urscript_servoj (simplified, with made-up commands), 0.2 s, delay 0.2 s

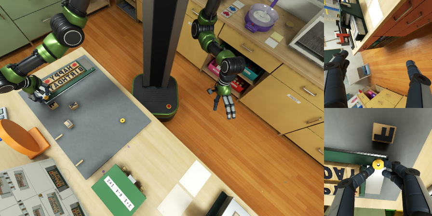R joints 54 35 43 -16 -113 -26, 365 -657 36, 2 -2 -100, 87 -50 3, 17, tips 0 -16 145, 12 20 147, -12 16 145. L joints 10 -12 124 0 -100 -1, 495 293 177, 77 14 -62, -61 -9 -78, 126, tips 0 75 145, 12 -74 147, -12 -74 147. Torso joints 691. Base. Camera 793 -92 869, -41 10 -91, 2 99 10
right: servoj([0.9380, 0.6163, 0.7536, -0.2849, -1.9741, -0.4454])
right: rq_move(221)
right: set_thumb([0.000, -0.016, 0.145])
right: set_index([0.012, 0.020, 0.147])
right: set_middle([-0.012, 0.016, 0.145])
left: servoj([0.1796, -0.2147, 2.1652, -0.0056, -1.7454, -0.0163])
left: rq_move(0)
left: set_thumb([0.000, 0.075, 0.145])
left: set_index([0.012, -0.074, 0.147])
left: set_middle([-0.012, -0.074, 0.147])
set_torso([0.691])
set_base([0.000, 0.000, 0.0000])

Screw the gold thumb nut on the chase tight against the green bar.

right: servoj([0.9383, 0.6184, 0.7499, -0.2709, -1.9798, -0.4430])
right: rq_move(255)
right: set_thumb([0.000, -0.007, 0.142])
right: set_index([0.012, 0.011, 0.145])
right: set_middle([-0.012, 0.015, 0.145])
set_base([0.000, 0.000, 0.0007])
